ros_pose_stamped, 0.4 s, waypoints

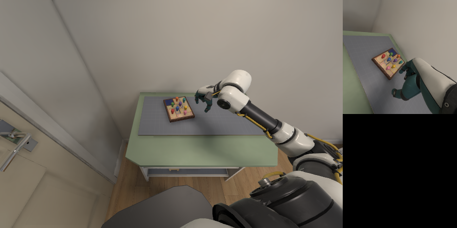R 449 -352 172, 2 -1 -100, 99 16 1, 33, tips 15 14 125, 15 80 125, 6 43 74, -10 41 66, -22 39 59. Base. Camera 97 -36 622, 60 -26 -76, -38 -93 2
pose: {position: {x: 0.4485, y: -0.3523, z: 0.1722}, orientation: {x: 0.646, y: 0.763, z: 0.001, w: 0.009}}
gripper: {position: 0.0327}
thumb: {thumb_x: 0.0146, thumb_y: 0.0139, thumb_z: 0.1245}
index: {index_x: 0.0149, index_y: 0.0799, index_z: 0.1250}
middle: {middle_x: 0.0063, middle_y: 0.0434, middle_z: 0.0740}
ring: {ring_x: -0.0101, ring_y: 0.0405, ring_z: 0.0662}
little: {little_x: -0.0216, little_y: 0.0393, little_z: 0.0594}
base: {forward: 0.0000, left: 0.0000, turn_left: 0.000}

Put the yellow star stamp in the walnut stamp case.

finished: true
